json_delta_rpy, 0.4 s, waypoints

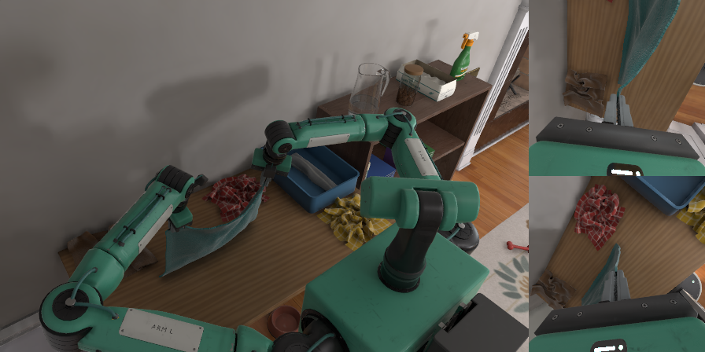R 598 -111 261, 26 1 -97, -68 -71 -18, 3. L 604 206 258, 26 -1 -97, -97 2 -26, 3. Base. Camera -157 535 1158, 57 -49 -66, -62 -78 4

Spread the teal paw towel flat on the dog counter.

{"right": {"position": {"x": -17.3, "y": -17.7, "z": -15.5}, "rotation": {"roll": 0.0, "pitch": -0.9, "yaw": -0.4}, "grip": 0.05}, "left": {"position": {"x": -16.4, "y": -5.0, "z": -14.9}, "rotation": {"roll": 0.3, "pitch": -1.0, "yaw": 0.0}, "grip": 0.05}, "base": {"forward": 0.0, "left": -0.1, "turn_left": 0.0}}
